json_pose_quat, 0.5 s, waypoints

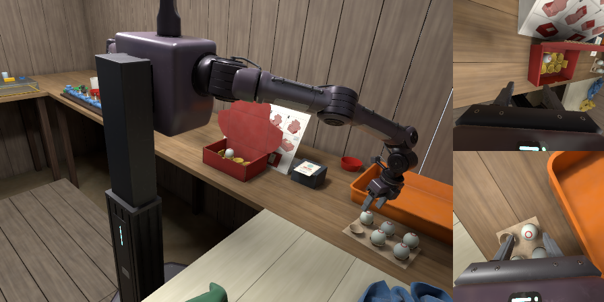R 466 -603 91, 6 20 -98, 89 -45 -4, 60. L 447 268 200, 0 -50 -87, 1 -87 50, 60. Base. Camera -549 -747 698, 70 57 -44, 65 -75 6
{"right": {"position": [0.466, -0.603, 0.091], "rotation": [0.071, -0.847, -0.521, -0.080], "gripper": 0.060}, "left": {"position": [0.447, 0.268, 0.200], "rotation": [0.258, 0.966, 0.004, -0.001], "gripper": 0.060}, "base": [0.000, 0.000, 0.000]}

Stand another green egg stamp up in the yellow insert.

{"right": {"position": [0.466, -0.599, 0.053], "rotation": [0.070, -0.847, -0.521, -0.080], "gripper": 0.055}, "left": {"position": [0.447, 0.270, 0.200], "rotation": [0.258, 0.966, 0.005, -0.001]}}
